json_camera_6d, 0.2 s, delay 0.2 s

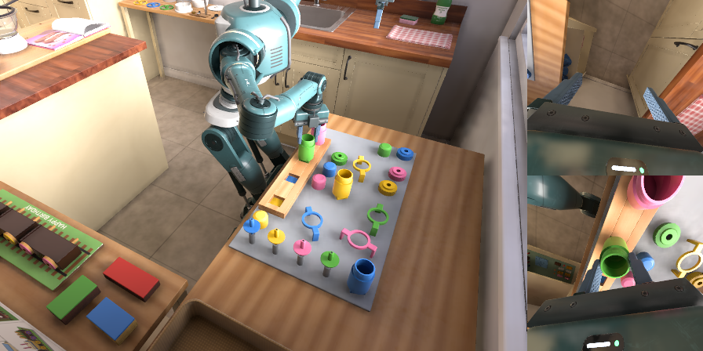R 152 -127 1130, 0 73 68, 98 -12 13, 47. L 482 -654 1379, 0 74 68, 32 -64 70, 110. Base. Camera 791, 0 -74 -68
{"right": {"position": [0.152, -0.127, 1.130], "rotation": [-0.180, -0.670, 0.720, 0.984, -0.124, 0.131], "gripper": 0.047}, "left": {"position": [0.482, -0.654, 1.379], "rotation": [-0.947, -0.220, 0.233, 0.321, -0.640, 0.698], "gripper": 0.110}, "base": [0.000, 0.000, 0.000]}

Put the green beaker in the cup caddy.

{"right": {"position": [0.152, -0.120, 1.136], "rotation": [-0.180, -0.671, 0.719, 0.984, -0.123, 0.131], "gripper": 0.040}, "left": {"position": [0.482, -0.654, 1.379], "rotation": [-0.947, -0.220, 0.234, 0.321, -0.640, 0.698], "gripper": 0.110}, "base": [0.000, 0.000, 0.000]}
